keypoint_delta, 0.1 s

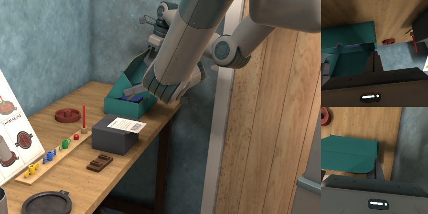R -22 456 1482, -25 96 8, 34 1 94, 2. L -86 475 1300, -86 43 28, -31 1 -95, 2. Base. Camera 575, 2 37 93, 100 -6 0

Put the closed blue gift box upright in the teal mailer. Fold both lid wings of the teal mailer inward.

R519517493472489505475489514 L509523497489475499492475508 B500500500
